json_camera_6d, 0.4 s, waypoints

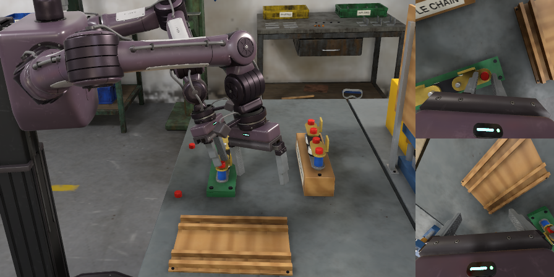R 119 78 1030, 21 90 37, -73 -11 68, 110. L 36 59 1308, 34 91 23, -48 38 -79, 30. Base. Camera 684, -4 -91 -41
{"right": {"position": [0.119, 0.078, 1.030], "rotation": [-0.652, 0.413, -0.636, -0.729, -0.113, 0.675], "gripper": 0.110}, "left": {"position": [0.036, 0.059, 1.308], "rotation": [0.810, -0.155, -0.566, -0.480, 0.381, -0.790], "gripper": 0.030}, "base": [0.000, 0.000, 0.000]}

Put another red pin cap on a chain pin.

{"right": {"position": [0.119, 0.078, 1.029], "rotation": [-0.652, 0.413, -0.635, -0.729, -0.113, 0.675], "gripper": 0.110}, "left": {"position": [0.022, 0.010, 1.325], "rotation": [0.809, -0.158, -0.566, -0.478, 0.381, -0.791], "gripper": 0.041}, "base": [0.000, 0.001, 0.000]}
